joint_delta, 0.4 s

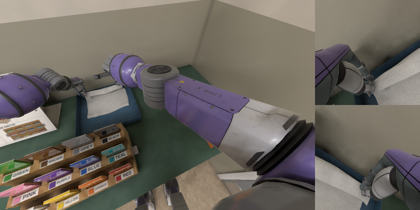R joints 94 -16 -88 18 -127 43 -138, 681 94 76, 3 1 -100, 99 13 3, 0, tips 13 41 124, 22 47 124, 4 51 126, -13 47 122. L joints 94 45 -91 71 50 -44 53, 653 290 77, 4 1 -100, -99 -14 -4, 0, tips 16 -40 125, 22 -53 127, 5 -51 126, -13 -47 122. Torso joints 464. Base. Head -15 55. Camera 141 -19 540, 56 -15 -82, -26 -97 0

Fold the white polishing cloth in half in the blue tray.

R496586454687446546632500t503513496i499494498m501495498r500500500 L482521499545463496541500t501481493i498513495m500505498r500500500 E501500
